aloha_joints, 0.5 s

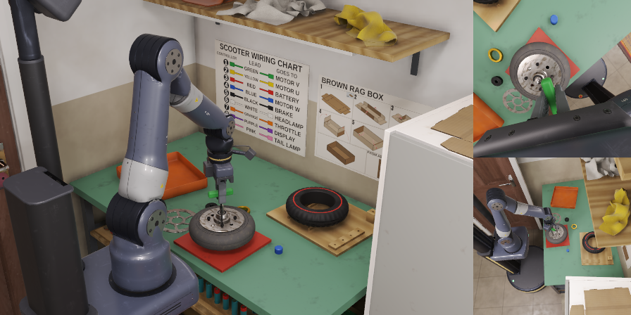R joints -13 22 110 0 48 41, 392 75 186, 1 0 -100, -48 -88 -1, 15. Torso joints 552. Base. Camera -595 -1011 1060, 62 64 -45, 72 -70 -1
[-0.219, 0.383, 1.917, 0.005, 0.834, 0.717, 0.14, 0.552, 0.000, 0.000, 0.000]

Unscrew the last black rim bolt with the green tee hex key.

[-0.216, 0.386, 1.918, 0.002, 0.832, -0.461, 0.00, 0.552, 0.000, 0.000, 0.000]
